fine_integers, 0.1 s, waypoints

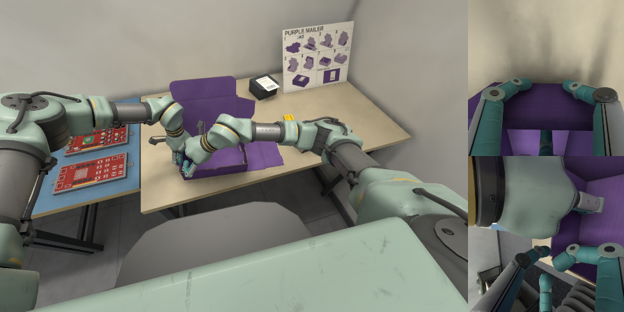R 466 89 110, 22 67 -71, -46 -57 -68, 10, tips 0 0 147, 17 10 108, -17 9 108. L 542 89 29, 0 0 -100, 88 47 0, 47, tips 0 39 146, 33 -15 147, -16 -9 143. Base. Head -13 55. Camera 97 -16 628, 55 -13 -82, -22 -98 0
46566,8900,10990,-22617,6689,-256,979,0,27,14666,1690,958,10802,-1653,935,10833,54163,8887,2911,-16169,-26896,21,4681,0,3917,14621,3347,-1538,14718,-1608,-853,14318,0,0,0,-2214,9639

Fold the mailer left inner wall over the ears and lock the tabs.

46630,8898,10921,-22617,6691,-254,1040,0,82,14598,1675,959,10879,-1676,963,10876,54259,8964,2800,-16145,-26913,168,4556,0,3435,14732,2843,-1291,14716,-2415,-1259,14117,9,40,3,-2195,9627
